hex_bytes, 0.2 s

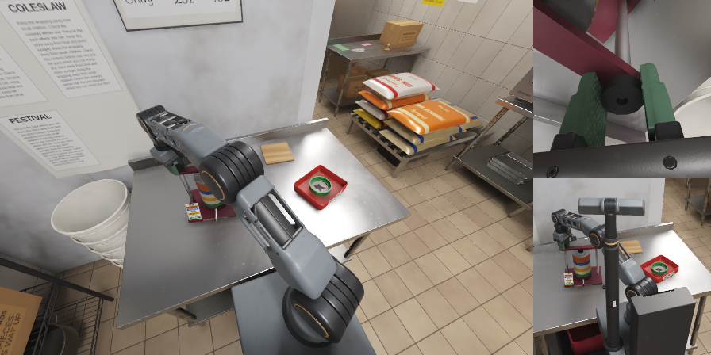R -315 498 492, 0 100 0, -50 0 -87, 30. Base. Head -18 48. Camera 747, 0 75 66, 100 0 0

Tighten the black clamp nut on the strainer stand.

80280380280080080884F800800800800800
